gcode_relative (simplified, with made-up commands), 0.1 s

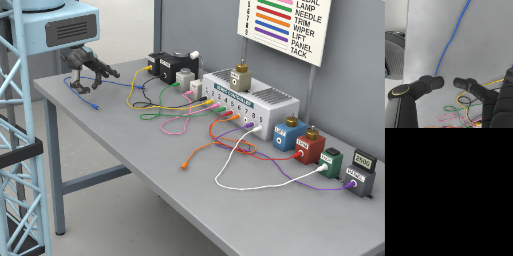R 528 430 46, 14 -25 -96, 98 19 10, 18, tips 0 -22 158, 30 125 157, 0 19 160, -30 125 157. Camera -595 -1159 866, 65 61 -45, 70 -72 4

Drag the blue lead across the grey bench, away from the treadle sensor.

G91 G1 X24.6 Y6.7 Z6.4 A-0.3 B0.0 C4.0 S17.7
